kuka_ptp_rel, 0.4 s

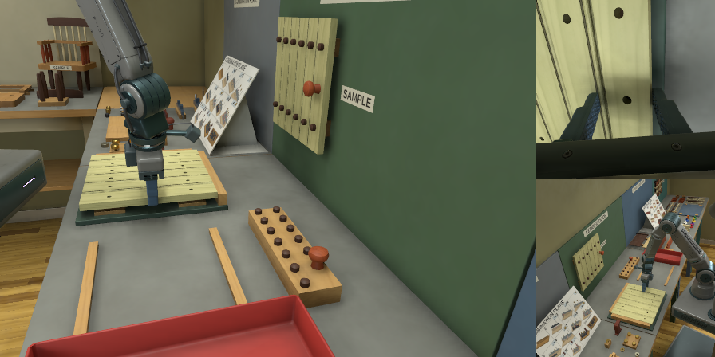R joints -21 31 -16 129 51 33 -51, 426 114 862, -6 29 -95, 21 -93 -30, 57. Torso joints 525. Base. Camera 581 -662 1212, 11 92 -38, 99 -10 5

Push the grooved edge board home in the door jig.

PTP_REL {A1 -0.89, A2 0.03, A3 0.14, A4 -0.13, A5 -0.02, A6 -0.34, A7 1.14}
GRIP(56.9)
SET_base({forward 0.0, left 0.0, turn_left -0.06})
